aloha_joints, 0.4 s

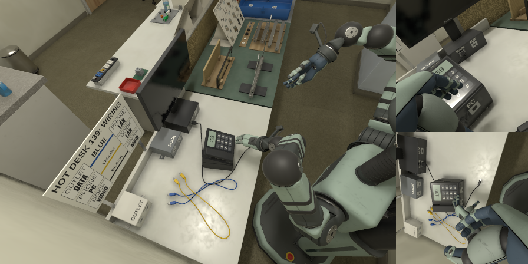R joints 160 40 69 95 41 -57 110, 414 -46 454, 23 97 -8, 8 -11 -99, 26, tips 13 26 104, 18 65 105, 4 65 105, -8 28 56. L joints 148 13 57 135 62 10 57, 442 74 130, 22 -26 -94, -89 -44 -9, 81, tips 13 11 103, 18 -89 104, 3 -89 106, -11 -90 102. Torso joints 553. Base. Camera 213 498 942, 46 -30 -84, -66 -74 -10
[2.590, 0.224, 0.995, 2.357, 1.089, 0.175, 0.992, 1.00, 0.013, 0.011, 0.103, 0.018, -0.089, 0.104, 0.003, -0.089, 0.106, -0.011, -0.090, 0.102, 2.800, 0.704, 1.208, 1.655, 0.714, -1.002, 1.928, 0.32, 0.013, 0.026, 0.104, 0.018, 0.065, 0.105, 0.004, 0.065, 0.105, -0.008, 0.028, 0.056, 0.553, 0.000, 0.000, 0.000]

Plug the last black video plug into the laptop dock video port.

[2.380, 0.125, 0.905, 2.378, 0.998, 0.559, 1.022, 1.00, 0.013, 0.010, 0.103, 0.018, -0.089, 0.105, 0.003, -0.089, 0.105, -0.011, -0.089, 0.103, 2.800, 0.704, 1.209, 1.656, 0.714, -1.001, 1.930, 0.32, 0.013, 0.026, 0.104, 0.018, 0.065, 0.105, 0.004, 0.065, 0.105, -0.008, 0.027, 0.056, 0.553, 0.000, 0.000, 0.000]
